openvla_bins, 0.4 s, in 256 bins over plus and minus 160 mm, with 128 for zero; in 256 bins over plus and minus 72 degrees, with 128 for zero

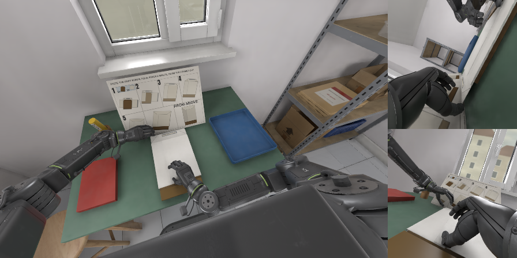R -91 187 597, -63 16 76, -25 -97 0, 38, tips 13 15 101, 18 65 105, 3 66 105, -10 66 102, -23 68 92. L -225 36 714, 45 5 89, -83 38 40, 40, tips 13 -13 104, 18 -65 105, 3 -66 105, -11 -66 102, -23 -68 92. Base. Camera 632, 0 -60 -80

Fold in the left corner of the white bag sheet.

128 128 128 128 128 128 157 128 128 128 128 128 128 128 128 128 128 128 128 128 128 128 143 128 134 128 128 128 126 128 128 128 128 128 128 128 128 128 128 128 128 128 128 128 128 128 128
